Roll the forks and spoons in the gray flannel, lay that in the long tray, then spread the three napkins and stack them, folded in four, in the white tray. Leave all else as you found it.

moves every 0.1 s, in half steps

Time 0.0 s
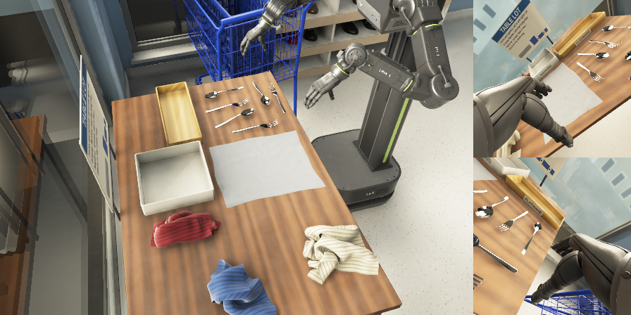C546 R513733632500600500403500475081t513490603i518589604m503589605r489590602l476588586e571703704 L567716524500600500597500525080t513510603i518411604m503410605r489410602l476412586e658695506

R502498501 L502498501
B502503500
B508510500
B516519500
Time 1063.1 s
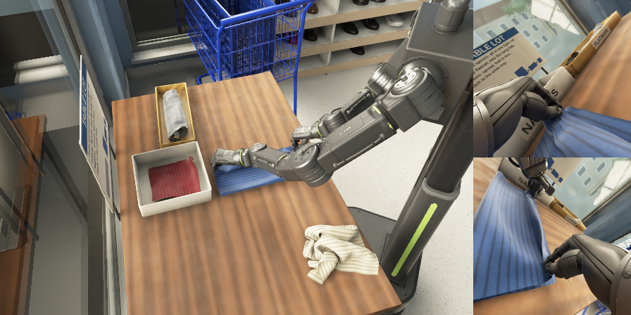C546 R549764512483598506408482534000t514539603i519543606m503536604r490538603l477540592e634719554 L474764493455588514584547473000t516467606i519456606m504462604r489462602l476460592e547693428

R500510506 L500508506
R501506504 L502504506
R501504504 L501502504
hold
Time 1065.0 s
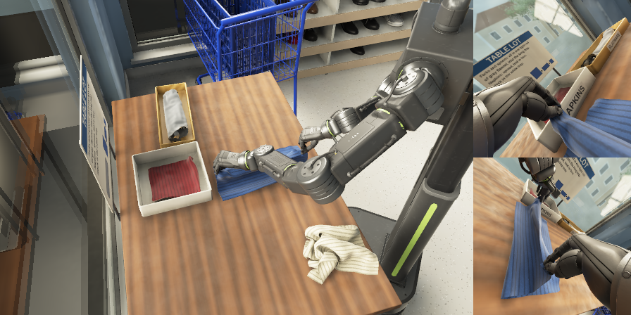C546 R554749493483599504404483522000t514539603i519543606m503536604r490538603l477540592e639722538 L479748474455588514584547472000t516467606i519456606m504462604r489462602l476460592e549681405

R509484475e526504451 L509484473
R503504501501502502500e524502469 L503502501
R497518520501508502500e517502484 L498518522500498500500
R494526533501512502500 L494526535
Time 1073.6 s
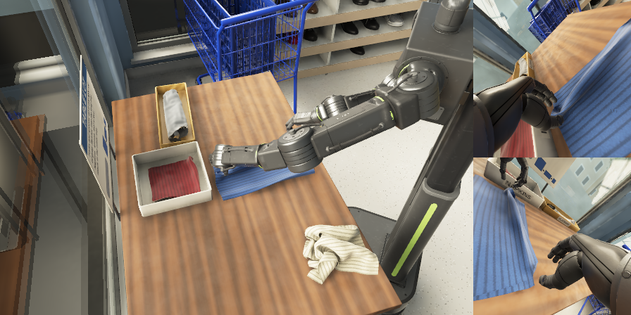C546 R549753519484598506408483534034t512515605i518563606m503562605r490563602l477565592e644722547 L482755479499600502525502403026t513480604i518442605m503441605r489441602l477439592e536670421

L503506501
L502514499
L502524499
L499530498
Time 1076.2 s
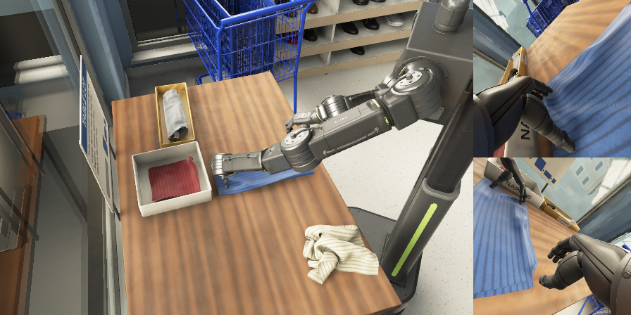C546 R549753519484598506408483534034t512515605i518563606m503562605r490563602l477565592e644722547 L480768483499600502525502403080t513514602i518413605m503410605r489412602l477414587e540683433

L500498515m500501500
L500498515t500498501
L501496513m500501500
L501496508
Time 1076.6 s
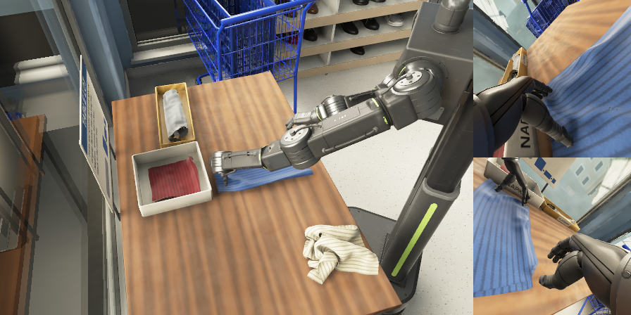C546 R549753519484598506408483534034t512515605i518563606m503562605r490563602l477565592e644722547 L480768485499600502525502403080t513510603i518413605m503411605r489411602l477414587e540684436

L502498506
hold
hold
hold
hold
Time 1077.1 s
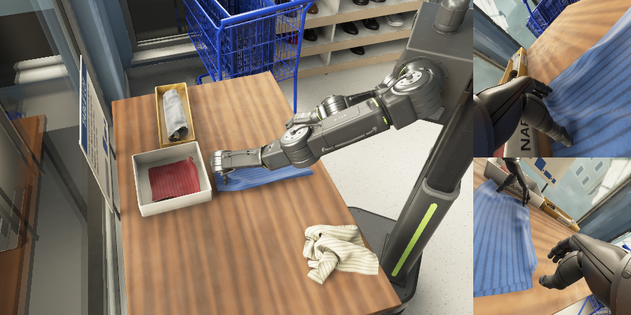C546 R549753519484598506408483534034t512515605i518563606m503562605r490563602l477565592e644722547 L480768486499600502525502403080t513510603i518413605m503412605r489411602l477414587e540684437

hold
Le507514501
Lm500499500e513522501
Le516528502
Le517526504
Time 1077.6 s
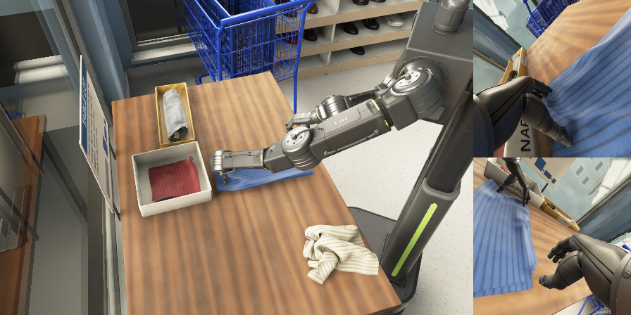C546 R549753519484598506408483534034t512515605i518563606m503562605r490563602l477565592e644722547 L480768486499600502525502403080t513510603i518413605m503411605r489411602l477414587e541687437

Le516526507
Le516526509
L504496500t500498501i500502501m500503500r500504500l500503501e514524509
L504492500t500493501i500508500m500508500r500510500l500507503e512518504
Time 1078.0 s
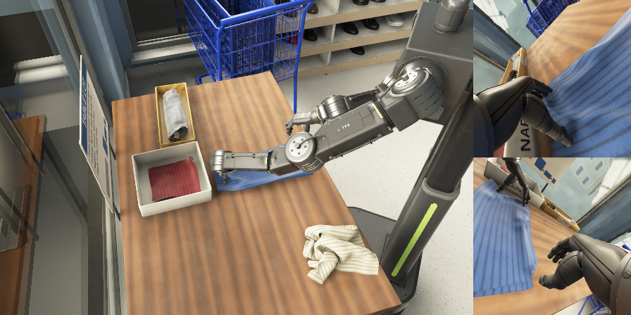C546 R549753519484598506408483534034t512515605i518563606m503562605r490563602l477565592e644722547 L480768486499600502525502403080t513510604i518413605m503411605r489412602l477415587e544691437

L504486499t500489501i500511500m500512500r500513500l500511504e508510493
L502476499t500489501i500511500m500512500r500513500l499505502e503504481
L503468497t500492500i500504500m500511500r500506500l499504501
L506462493500498500500t500495499i500505500m500505500r500504500
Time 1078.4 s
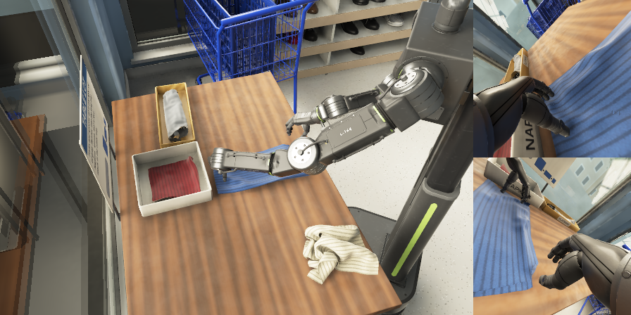C546 R549753519484598506408483534034t512515605i518563606m503562605r490563602l477565592e644722547 L480765486499600502525502403058t513497606i518426606m503426605r489427602l477427592e545692434

L512460487502494499500t500496498i500504500m500504500l500500499
L517456478503488501500t500501500m500503500r500506500l500502499
L524454469505484502500t500490500i500508500m500505500r500501500l499497499
L526452464505482502500t500499500i500501500m500501500
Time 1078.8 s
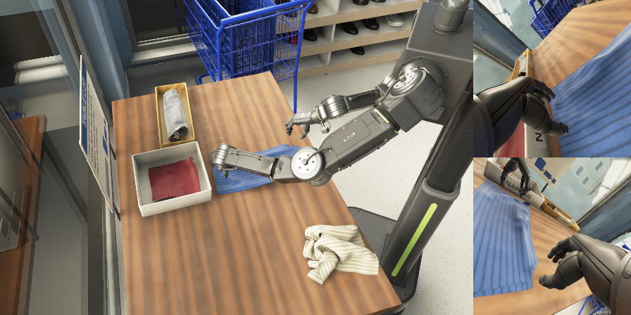C546 R549753519484598506408483534034t512515605i518563606m503562605r490563602l477565592e644722547 L481758483498600503531503405050t513494605i518431606m503431605r489431602l478432594e547691423

L530452462504482500500t500490499i500503499m500501499l499495498
L528452463504480500500t500502500i500496500m500498500
L528452463504480500500t500502500i500497500
L528452463505480502500
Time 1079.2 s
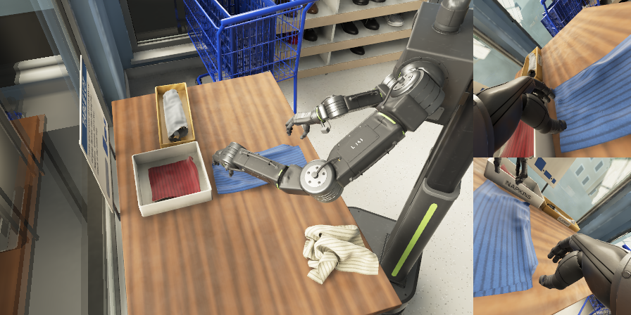C546 R549753519484598506408483534034t512515605i518563606m503562605r490563602l477565592e644722547 L486751476497600505541506409047t513490605i518430605m503430605r489429602l478430593e551688409

L529456460504480500500
L534462456504478500500
L539472452502476499500
L544478448502474499500
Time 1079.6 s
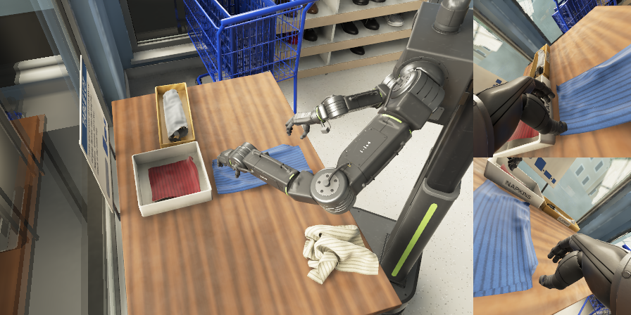C546 R549753519484598506408483534034t512515605i518563606m503562605r490563602l477565592e644722547 L490745470495600507551508414049t513492605i518429605m503430605r489429602l478430593e556683397

L545482445500474500500
L547484445500474500500
L546486443500474500500
L546486443500474500500
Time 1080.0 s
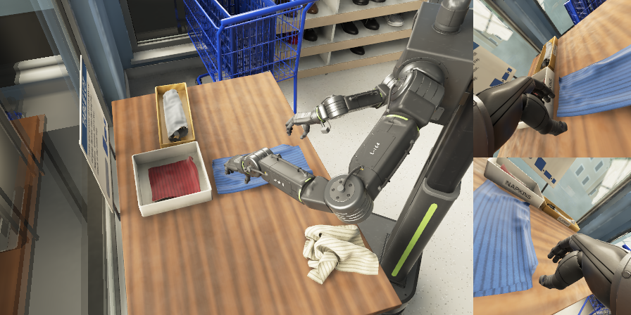C546 R549753519484598506408483534034t512515605i518563606m503562605r490563602l477565592e644722547 L497742460494600506565509424049t513492605i518429605m503430605r489429602l478430593e562676386

L547486445499474498500
L540488454499478498500
L532490466500482500500
L520492479
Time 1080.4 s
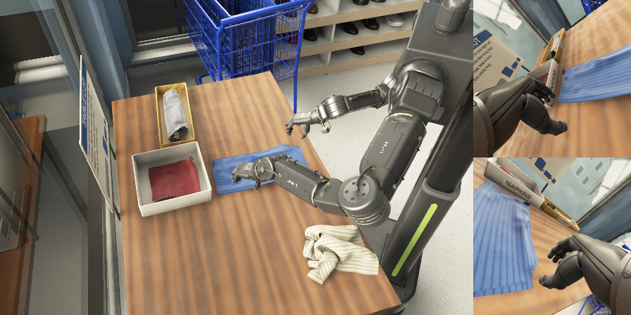C546 R549753519484598506408483534034t512515605i518563606m503562605r490563602l477565592e644722547 L504740451493600505575509434049t513492605i518429605m503430605r489429602l478430593e567668380

hold
hold
hold
hold
R493496499500494500500t500496500i500505500m500505500r500505500l500504500 L507504508501496497500
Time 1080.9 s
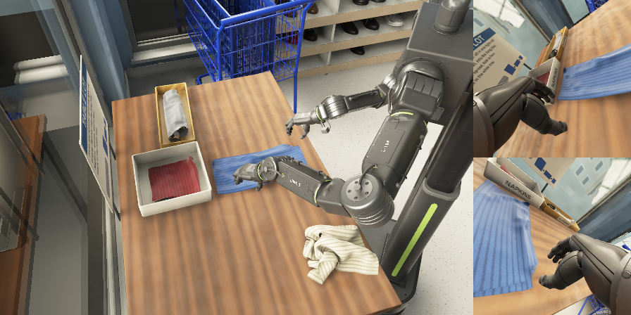C546 R549753519484598506408483534034t512515605i518563606m503562605r490563602l477565592e644722547 L505739450493600505576509435049t513492605i518429605m503430605r489429602l478430593e567667379

R483496496499488498500t500493500i500508500m500508500r500508500l501506500 L510508515501490497500e500514504
R467494492497478497500t500493500 L515514526503482497500
R454492488493472494500e446486526 L518516536503476497500
R445490487493466494500l499502500 L521518541505472496500
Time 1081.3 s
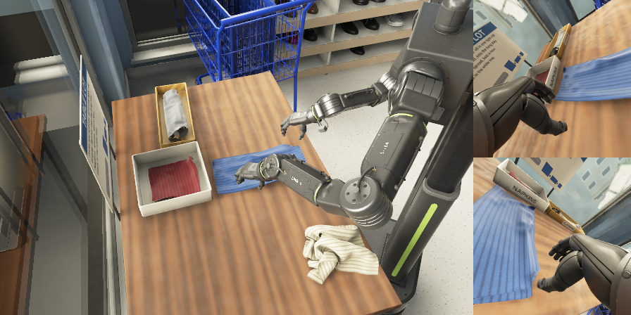C546 R545753518485599503404485525049t512509605i518570606m503570605r490571602l478571592e639721549 L507741453494600506581508442049t513492605i518429605m503430605r489429602l478430593e567671380

R444490488493464492500l499502500 L521520543504470494500
R443490486493464494500 L521520541505470496500
R445490485493464494500 L523520541505470496500
R445490485493464494500 L523520541505470496500
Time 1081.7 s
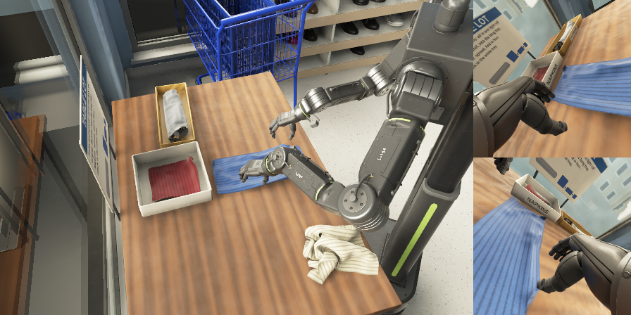C546 R535751515489599497401489506050t512508605i518570606m503570605r490571602l477572592e628717553 L510745460496600508590507457049t513492605i518429605m503430605r489429602l478430593e569681384

R445490485493464494500 L523520541502470495500
R443490486491464495500 L521522543502470495500
R443490486491464495500 L521522543502472495500
R447496485493466494500 L523522541505472496500
